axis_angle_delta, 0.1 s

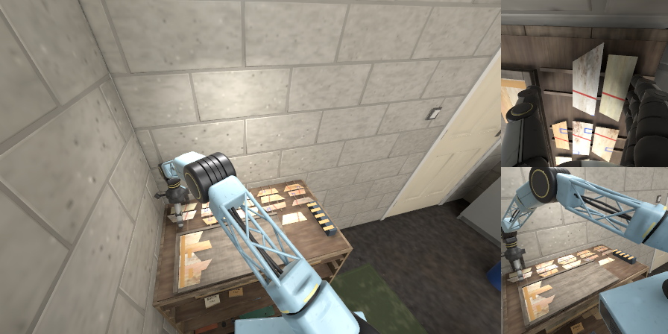R 709 543 55, -13 -2 -99, 97 20 -13, 152, tips 0 -92 176, 30 91 178, 0 91 178, -30 91 178. Base. Camera 27 199 885, 79 -4 -61, -5 -100 0

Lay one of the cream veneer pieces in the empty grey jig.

position: 0.0 0.0 0.2; rotation: -0.32 0.95 -0.05 0.1; thumb: 0.0 0.0 0.0; index: 0.0 -0.1 0.0; middle: 0.0 -0.1 0.0; ring: 0.0 -0.1 0.0
base: 0.0 0.0 0.0
